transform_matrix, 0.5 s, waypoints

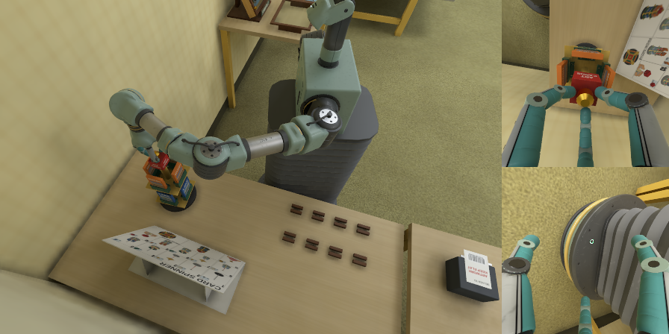R -78 -313 407, -12 48 -87, 42 82 39, 142, tips 0 -82 147, 71 41 147, -71 41 147. L 602 264 1067, 0 0 -100, -43 90 0, 35, tips 0 25 146, 22 -13 146, -22 -12 147. Base. Camera 218 772 1820, 5 -53 -85, -100 -7 -1
right matrix: -0.898 0.423 -0.122 -0.078 0.321 0.818 0.478 -0.313 0.302 0.390 -0.870 0.407; gripper: 0.142; thumb: 0.000 -0.082 0.147; index: 0.071 0.041 0.147; middle: -0.071 0.041 0.147
left matrix: -0.901 -0.434 0.003 0.602 -0.434 0.901 0.000 0.264 -0.002 -0.001 -1.000 1.067; gripper: 0.035; thumb: 0.000 0.025 0.146; index: 0.022 -0.013 0.146; middle: -0.022 -0.012 0.147
base: 0.000 0.000 0.000

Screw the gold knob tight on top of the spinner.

left matrix: -0.750 -0.662 0.000 0.603 -0.662 0.750 0.002 0.263 -0.001 0.001 -1.000 1.068; index: 0.022 -0.012 0.146; middle: -0.022 -0.012 0.146
base: -0.001 0.000 0.000
